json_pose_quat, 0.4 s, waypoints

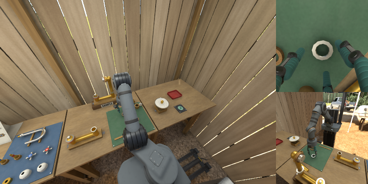R 588 31 60, 0 1 -100, 27 96 1, 74. Base. Camera 17 134 810, 69 -31 -66, -41 -91 0
{"arm": {"position": [0.588, 0.031, 0.060], "rotation": [0.000, 0.136, 0.991, 0.004], "gripper": 0.074}, "base": [0.000, 0.000, 0.000]}

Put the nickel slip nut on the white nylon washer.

{"arm": {"position": [0.589, 0.032, 0.015], "rotation": [0.003, 0.137, 0.991, 0.004]}}
